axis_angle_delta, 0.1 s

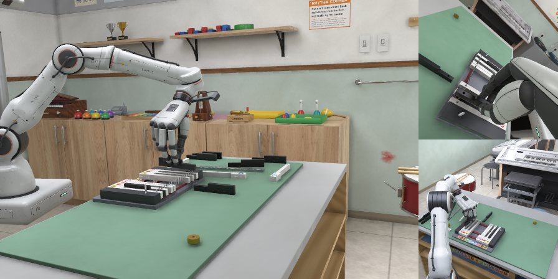R 629 73 100, -5 -2 -100, -31 -95 4, 6, tips 21 50 176, 34 77 178, 9 78 178, -15 61 79, -31 60 72. Base. Camera 999 -1211 387, -19 97 -17, 98 18 -4

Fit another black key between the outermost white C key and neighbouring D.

position: 0.0 0.1 -0.4; rotation: -0.99 0.15 0.00 0.6; gripper: 0.0; thumb: 0.2 1.9 -0.6; index: -0.2 -1.0 -0.4; middle: -0.1 -0.9 -0.4; ring: 0.0 0.0 0.0; little: 0.1 -0.1 0.0
